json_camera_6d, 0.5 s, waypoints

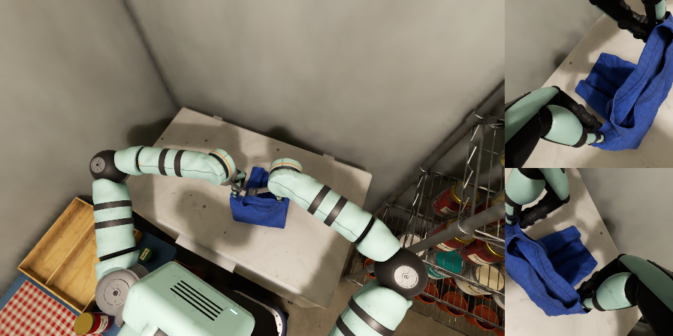R 81 92 784, 4 76 65, 12 -65 75, 0, tips 12 34 106, 19 43 106, 3 44 106. L -49 78 827, -9 75 66, -44 57 -70, 0, tips 13 -30 106, 18 -42 106, 4 -44 106. Base. Camera 966, -8 -47 -88
{"right": {"position": [0.081, 0.092, 0.784], "rotation": [-0.992, -0.048, 0.115, 0.118, -0.649, 0.752], "gripper": 0.000, "thumb": [0.012, 0.034, 0.106], "index": [0.019, 0.043, 0.106], "middle": [0.003, 0.044, 0.106]}, "left": {"position": [-0.049, 0.078, 0.827], "rotation": [0.895, 0.351, -0.276, -0.438, 0.566, -0.699], "gripper": 0.000, "thumb": [0.013, -0.030, 0.106], "index": [0.018, -0.042, 0.106], "middle": [0.004, -0.044, 0.106]}, "base": [0.000, 0.000, 0.000]}

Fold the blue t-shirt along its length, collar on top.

{"right": {"position": [0.096, 0.058, 0.819], "rotation": [-0.993, -0.059, 0.105, 0.118, -0.635, 0.763], "gripper": 0.001, "thumb": [0.015, 0.058, 0.096], "index": [0.016, 0.029, 0.100], "middle": [0.004, 0.036, 0.102]}, "left": {"position": [-0.035, 0.048, 0.859], "rotation": [0.898, 0.347, -0.272, -0.427, 0.529, -0.733], "gripper": 0.000, "thumb": [0.015, -0.056, 0.096], "index": [0.016, -0.026, 0.099], "middle": [0.004, -0.036, 0.102]}, "base": [0.000, 0.000, 0.000]}
